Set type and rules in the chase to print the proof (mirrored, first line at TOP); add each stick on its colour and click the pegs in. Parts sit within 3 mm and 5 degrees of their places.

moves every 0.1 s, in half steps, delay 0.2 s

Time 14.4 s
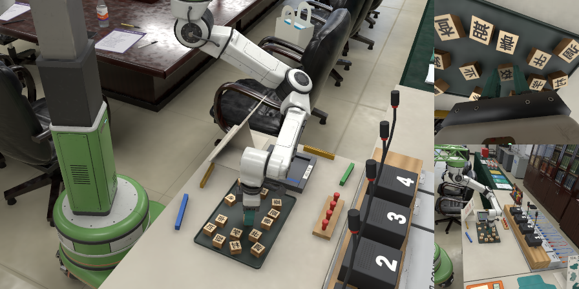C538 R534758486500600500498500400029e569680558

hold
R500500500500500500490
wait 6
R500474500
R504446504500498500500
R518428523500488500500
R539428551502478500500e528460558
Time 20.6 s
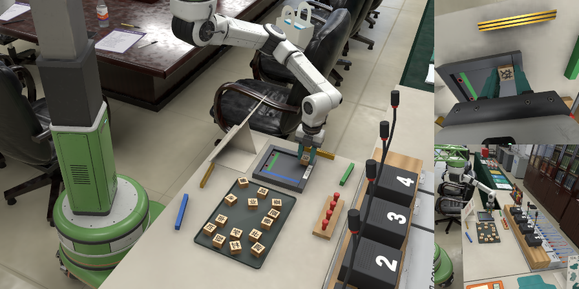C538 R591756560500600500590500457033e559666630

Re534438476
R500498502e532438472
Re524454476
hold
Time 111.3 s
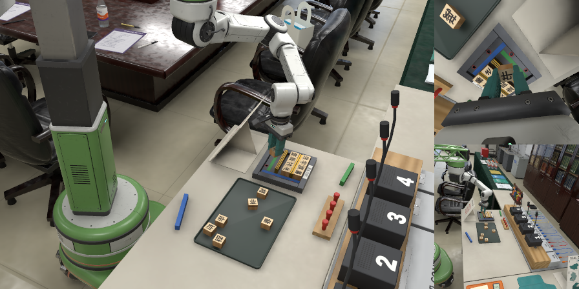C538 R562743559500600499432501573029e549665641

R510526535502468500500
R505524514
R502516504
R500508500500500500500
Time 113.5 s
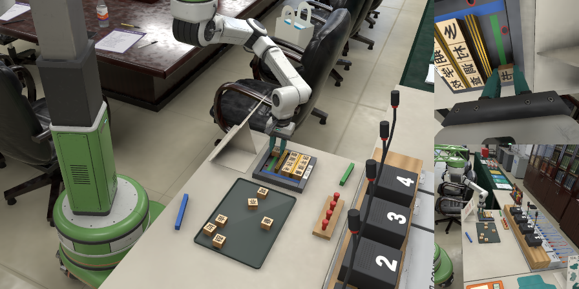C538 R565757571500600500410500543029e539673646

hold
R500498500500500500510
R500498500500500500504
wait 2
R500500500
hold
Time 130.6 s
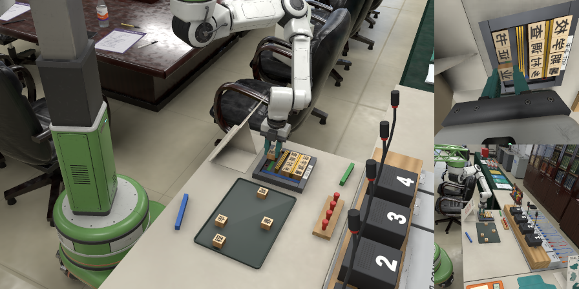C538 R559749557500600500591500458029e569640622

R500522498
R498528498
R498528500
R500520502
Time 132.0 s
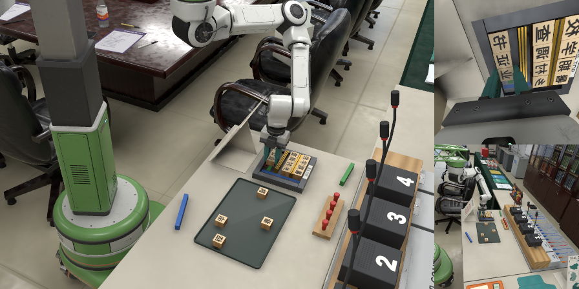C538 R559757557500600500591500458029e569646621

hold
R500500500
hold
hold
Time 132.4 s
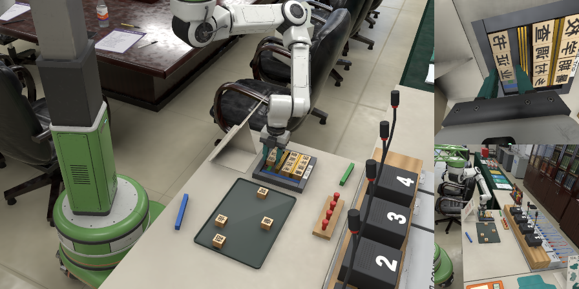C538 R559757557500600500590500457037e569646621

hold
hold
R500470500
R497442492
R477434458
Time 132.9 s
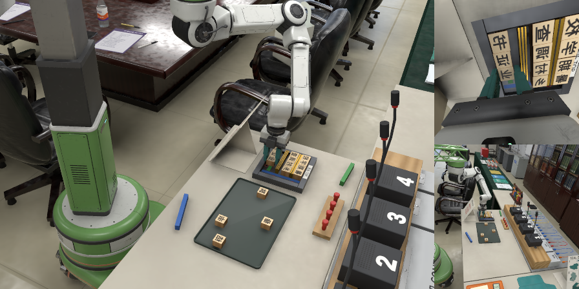C538 R559755557500600500590500457033e569644622

R455444419500500500506e533490432
R441466390500502500500e545516397
R436486379e543538373
R434498375500502500500
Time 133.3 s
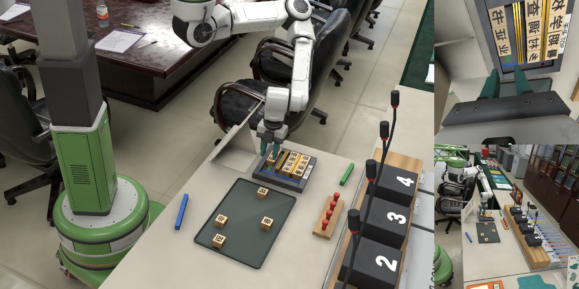C538 R551743543500600500590500457033e575642610

R434500375
R434500377500502500500e506548354
R434500377e496536353
R434500375498502500500e484532357
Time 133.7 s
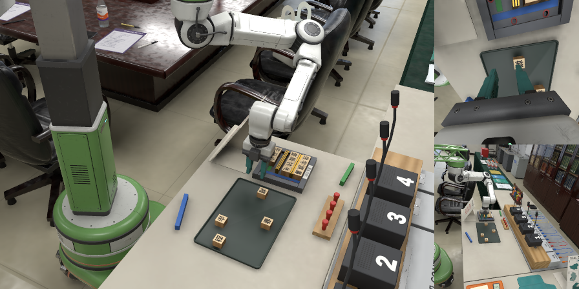C538 R536743513500600500590501456039e580652580

R434500375498502500500e473530364
R434500375e461526365
R434500375500502500500e451524370
R436504377e442520378
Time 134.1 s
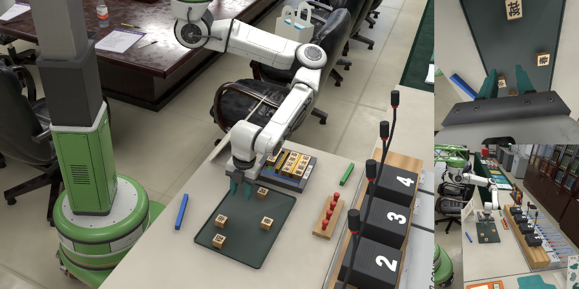C538 R524743489500600500589500455039e575658549

R440510386498502498500e439516392
R456524417
R473534452498502500500
R491528479
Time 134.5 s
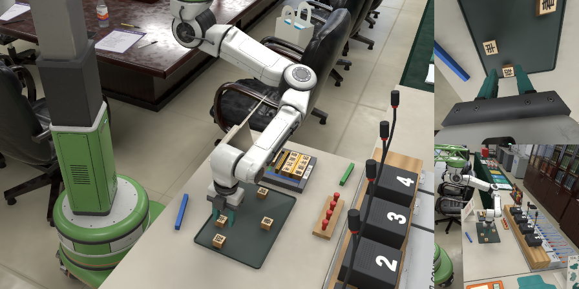C538 R511745467500600501589500454039e562663527

R498516494
R502508498
R502504500
hold
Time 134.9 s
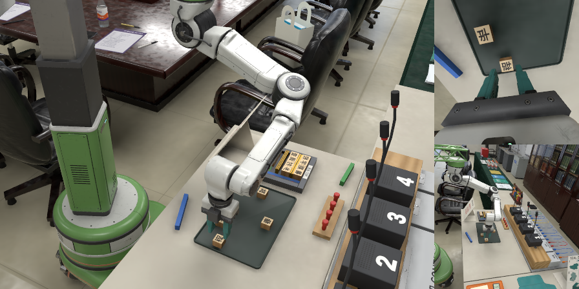C538 R510750464500600500588500453039e560666525

hold
hold
R500516502
R500530502
R500536502
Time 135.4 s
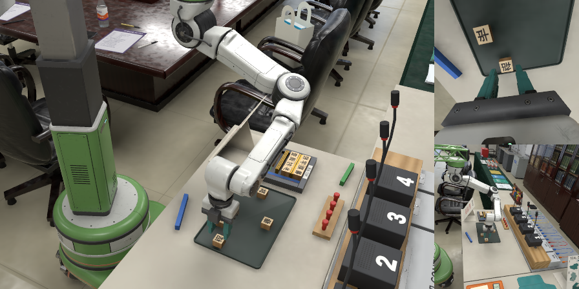C538 R510751464500600500588500453039e560667525

R500532500
R500524500
R500512500e498502498
R500504500e500496498
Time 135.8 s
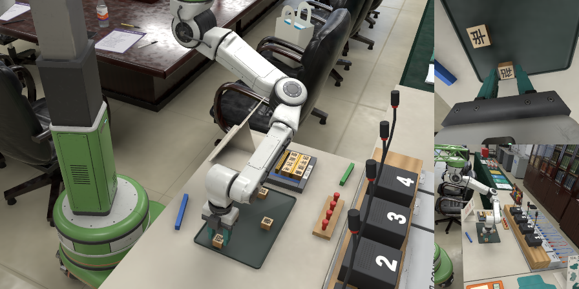C538 R510758464500600500588500453039e558671525

hold
hold
R500500500500500500484
hold
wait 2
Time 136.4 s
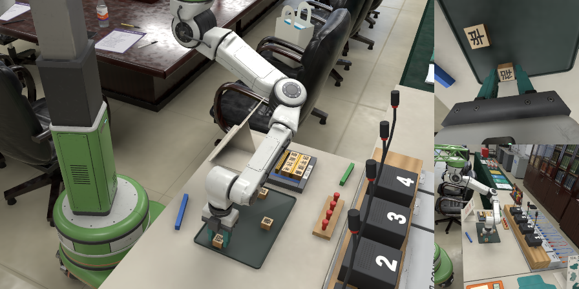C538 R510759464500600500588500453039e558670525

hold
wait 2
R498498500500500500490
hold
R500500500
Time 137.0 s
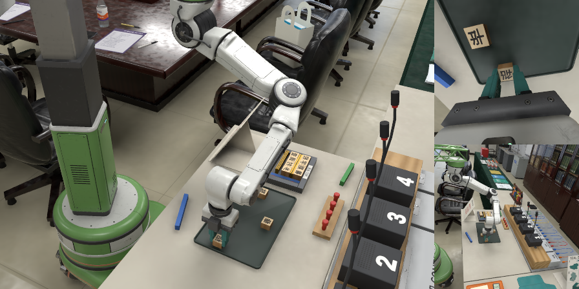C538 R510759464500600500588500453029e558670525

hold
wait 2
R500474500
R502446504
R516428529e534456524
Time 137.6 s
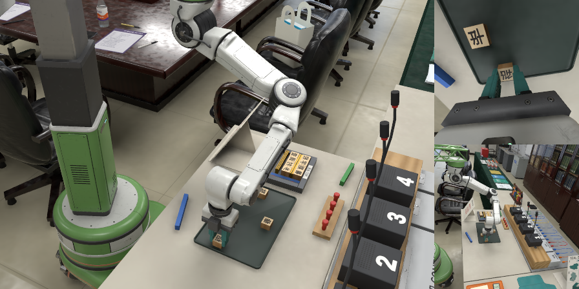C538 R510758464500600500588500453029e558670525

R530428560e551454552
R548450591500498500500e561462582
R557478610e559476604
R562494618502498500500e554480618
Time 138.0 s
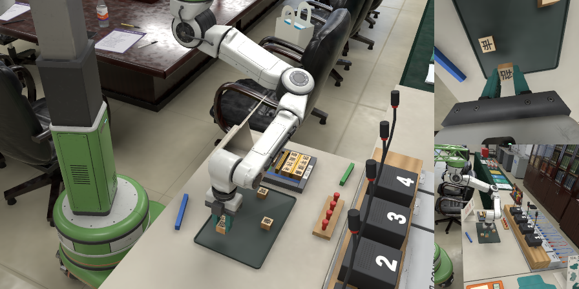C538 R515744473500600499588500453029e568661536

R562500618e544480621
R562502618502498500500e536476627
R562500618502498502500e527472634
R562500618e517468637
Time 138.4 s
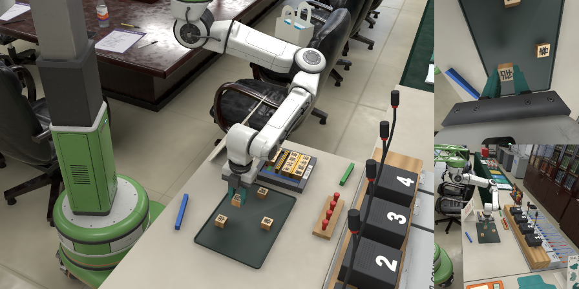C538 R528743497500600499589499454029e578656562

R562500618502498500500e507464639
R562498618e493462636
R562500616500498500500e483456637
R560504614500498500500e473454628
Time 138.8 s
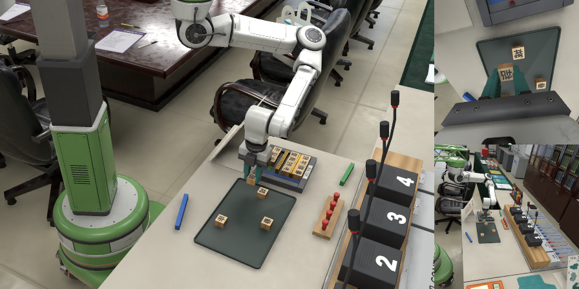C538 R543743526500600500590500456029e579649591

R557508608e466458610
R541518579
R523528546500498500500
R511526519
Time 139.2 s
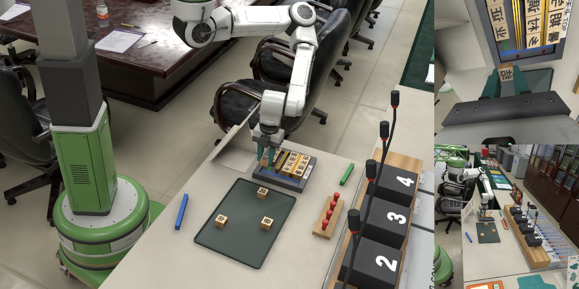C538 R553744546500600500590500456029e573641615

R504516504
R500508500
hold
hold
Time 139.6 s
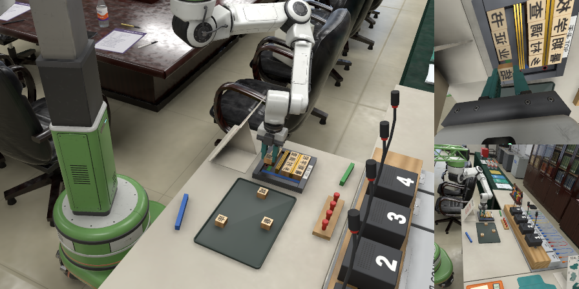C538 R555749550500600500590500457029e572643616

R500500498
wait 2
R500510502
R500522502
R500528502
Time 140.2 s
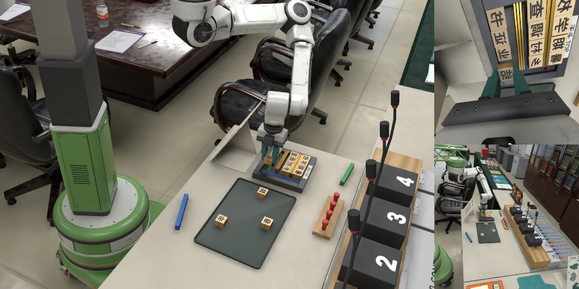C538 R555749550500600500590500457029e572644616

R500528500
R500522502
R502512502
R502506502
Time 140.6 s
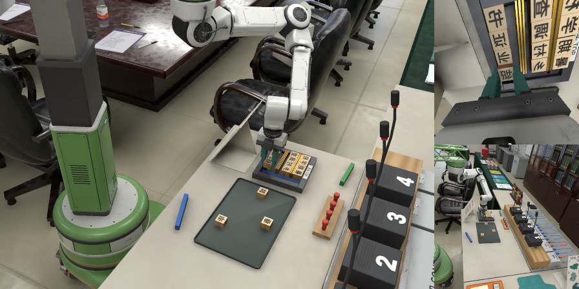C538 R555755550500600500590500457029e571649616

hold
hold
R500500500
hold
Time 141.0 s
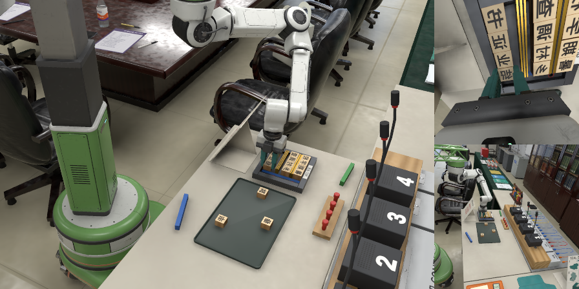C538 R556757551500600500590500457029e571649616

hold
R500498500500500500510
R500498500500500500504
hold
R500500500
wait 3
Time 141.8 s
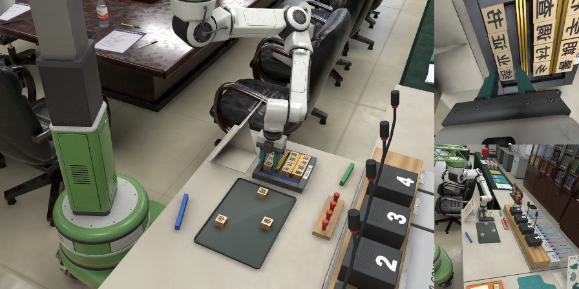C538 R556757551500600500590500457039e571649616

hold
hold
R500472500
R506446498e504452506
R542436497
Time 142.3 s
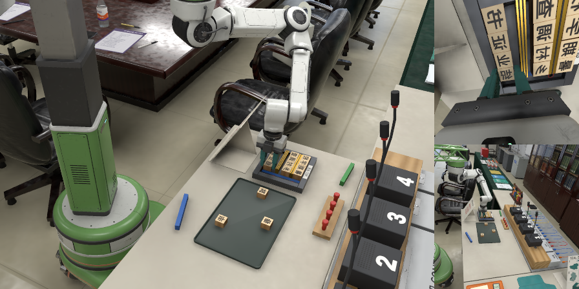C538 R556756551500600500590500457033e571648616

R583442494500504500494
R615462492500506500500
R629484489500506500500
R635498487500506500500e509508483
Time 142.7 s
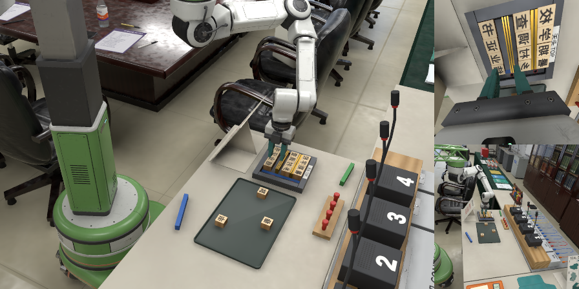C538 R567744550500600500589500455033e572637617

R635500489500506498500
R635500489500506498500e512522471
R635500489500506498500e515530461
R633510489500506498500e515538451
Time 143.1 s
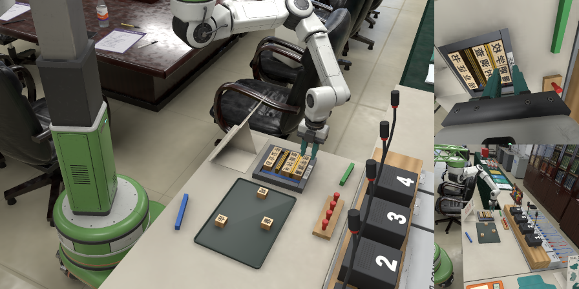C538 R596743548499600500588501452027e574640613

R623520490500506498500e516546441
R587532494
R546538495
R518532499
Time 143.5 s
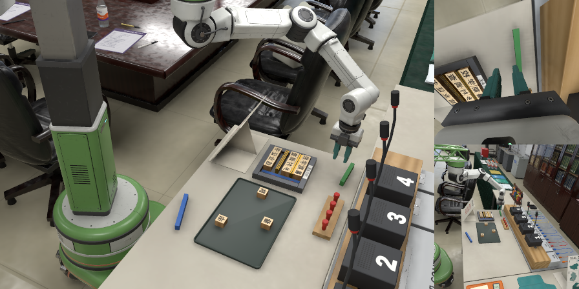C538 R622746546499600500586501448027e577649602

R506520498
R500508500
R498504500
hold
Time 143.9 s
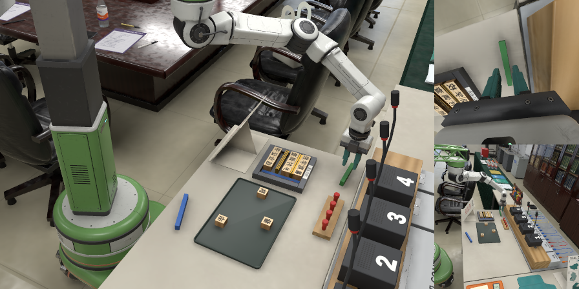C538 R627751546500600500586500448027e577654599

hold
hold
R496514498500502500500
R496530498
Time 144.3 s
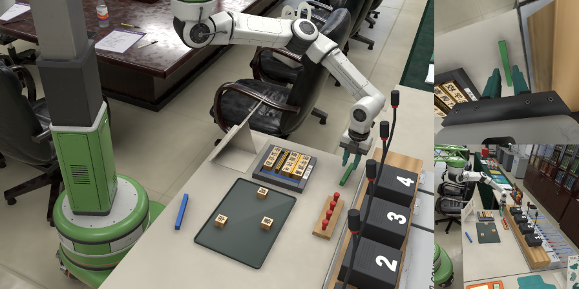C538 R626752546500600500586500448027e577654599

R496536498
R500530500
R500522500
R500512500
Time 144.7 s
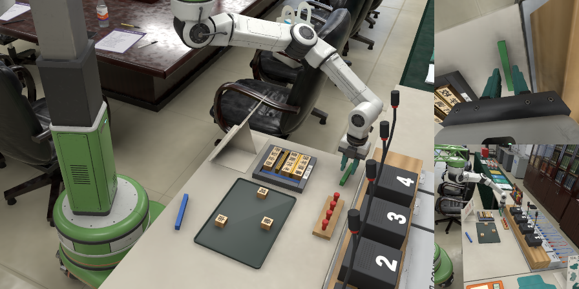C538 R626758546500600500585500448027e576659597

hold
hold
R500500500500500500481
hold
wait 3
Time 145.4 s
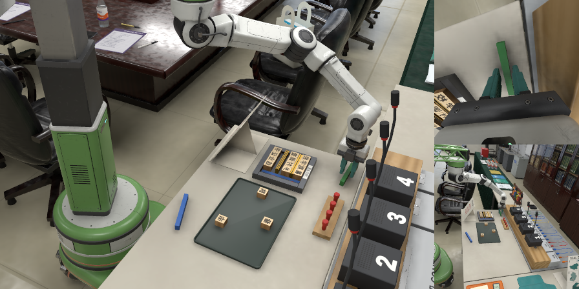C538 R626760546500600500585500447027e576660597

hold
hold
hold
hold
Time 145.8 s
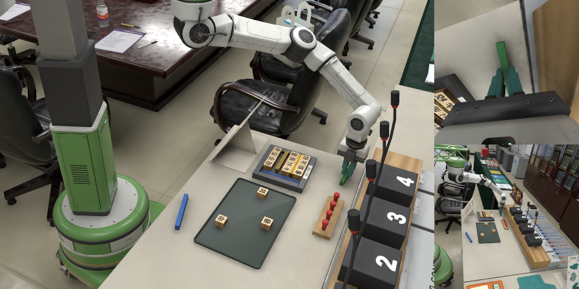C538 R626760546500600500585500447013e576660597

hold
R500470500e503474508
R494440502e505450522
R465420510500498500500e501430546
R429422517e492422566
R394448529500496502500e483432573
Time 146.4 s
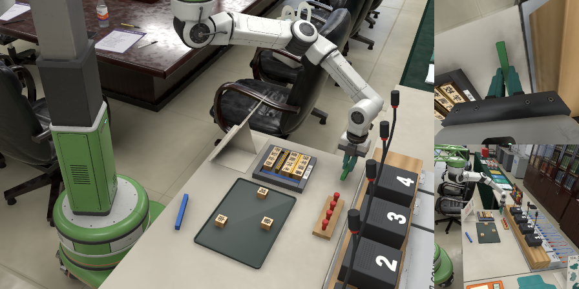C538 R623750546500600500585500448013e576651602

R371478535500494502500e475450574
R361496539500494502500e473462566
R359498537500494502500
R357500536500494502500
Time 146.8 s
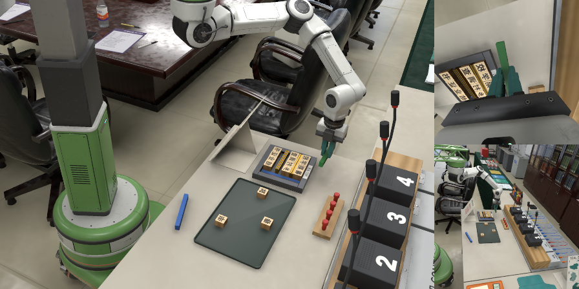C538 R598743553501600500587499451013e572639617

R359500537500494502500e477476541
R361504537502494502500e482486531
R369510533502494502500e484506525
R402522523500496502500e489524519
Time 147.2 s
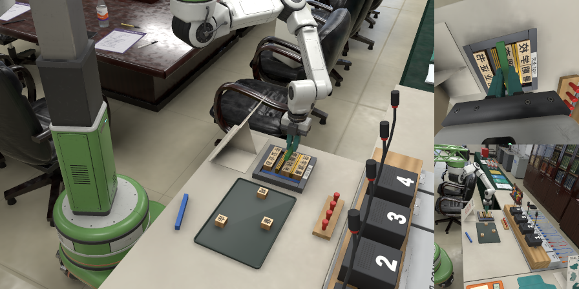C538 R569743560501600500589500455013e567634626

R441530514
R474526506500498500500
R492516501
R500508500
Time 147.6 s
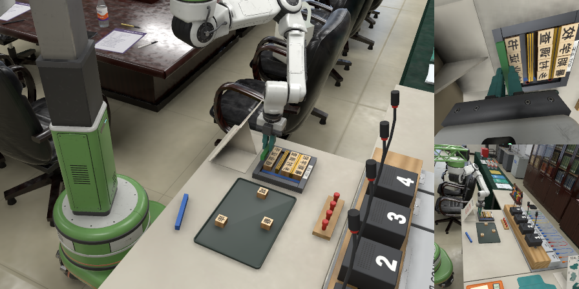C538 R555748563500600500590500457013e565640629

R500504500
hold
hold
R500512500
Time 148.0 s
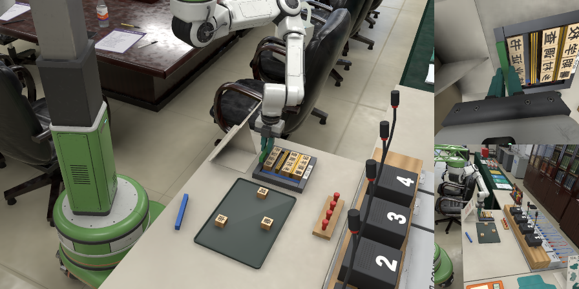C538 R554750563500600500590500457013e565641629

R500524500
R502522498
R506512496
R513504493
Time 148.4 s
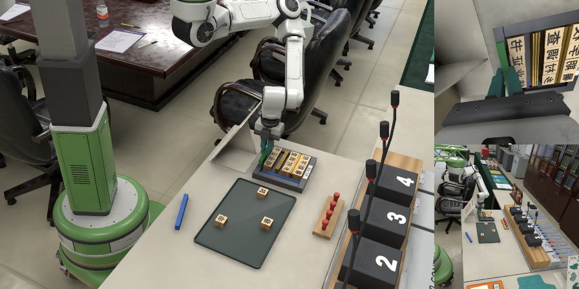C538 R555753563500600500590500457013e565644628

R521500489
R523500488
R521500489
R517500491
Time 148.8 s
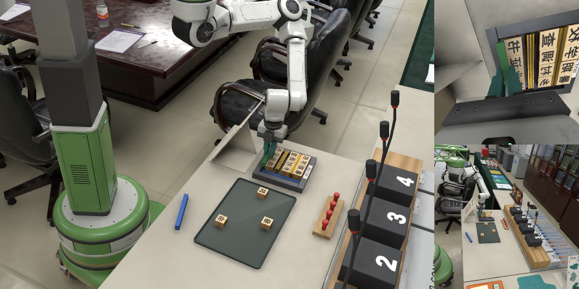C538 R558754561500600500590500457013e566644626

R512498495
R506498496
hold
R494500504
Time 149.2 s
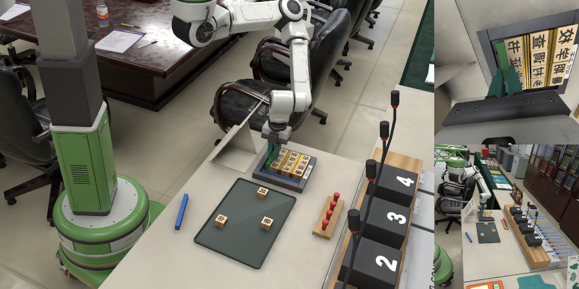C538 R561754560500600500590500457013e567644625

R485500507e500494502
R483500507e500494504
R490500505
R494502504
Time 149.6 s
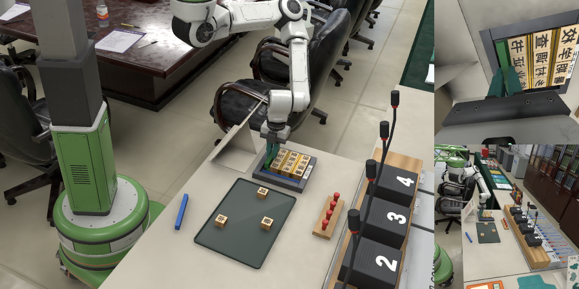C538 R559754561500600500590500457013e567644626

R498506502
R500512500
R500516500
R500512500
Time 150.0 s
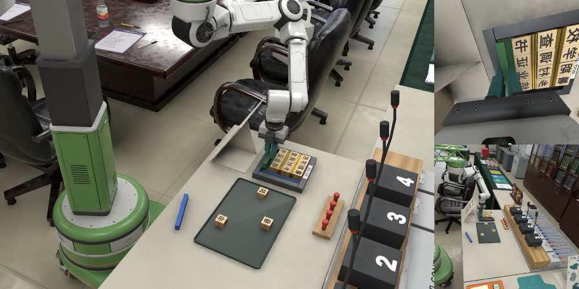C538 R558756562500600500590500457013e566645626

R502508502
R502506502
hold
hold
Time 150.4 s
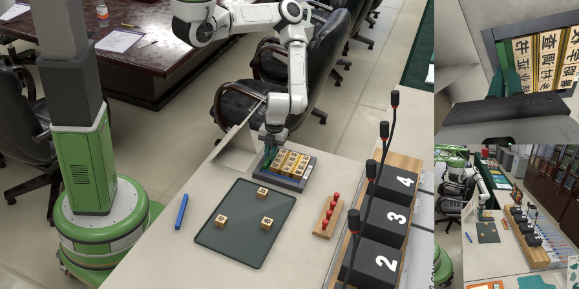C538 R558757562500600500590500457013e566646626

R502502502
R502498502
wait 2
R500500500
hold
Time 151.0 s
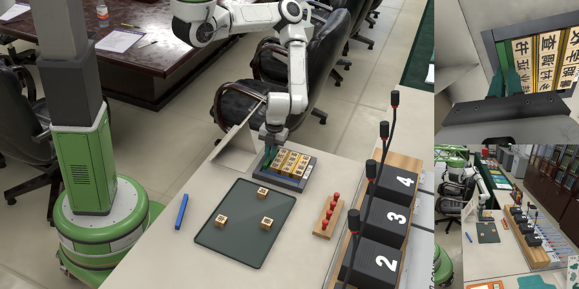C538 R558757562500600500590500457013e566646626

hold
R498500500500500500510
R498500500500500500504
hold
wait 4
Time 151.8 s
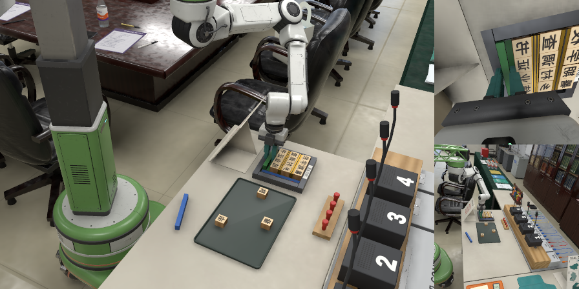C538 R558757562500600500590500457017e566646626

hold
R500490500
R500482500
R498482500
R496490502
R483496507
R473498512
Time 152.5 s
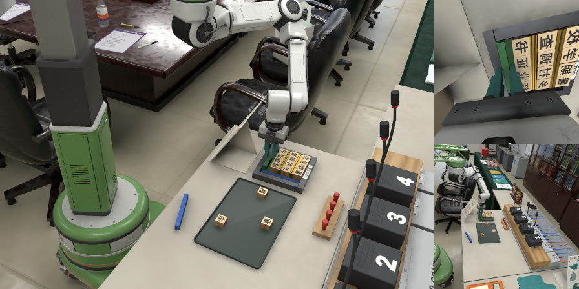C538 R558754562500600500590500457017e566644627

R471500514
R475502510
R485508507
R494514504
